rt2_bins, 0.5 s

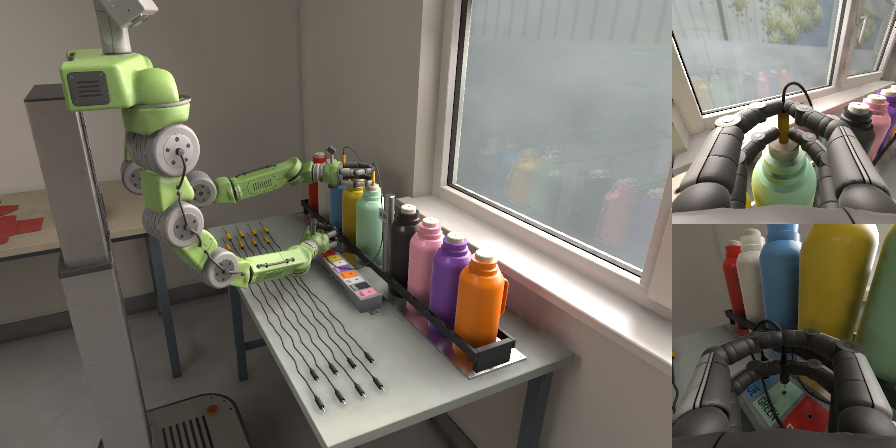R 598 136 107, 70 71 -2, 71 -70 -1, 0, tips 18 -6 129, 18 4 129, -18 10 129, -18 -11 129. L 712 46 312, 81 -58 0, -58 -81 -3, 0, tips 19 7 147, 18 -9 146, -18 -12 147, -18 12 147. Base. Camera -20 -1279 791, 39 83 -39, 91 -42 -1

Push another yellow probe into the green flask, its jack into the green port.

0 125 128 119 127 126 128 255 128 128 128 128 128 128 128 128 128 128 128 128 128 128 128 128 128 128 255 128 128 128 128 128 128 128 128 128 128 128 128 128 128 128
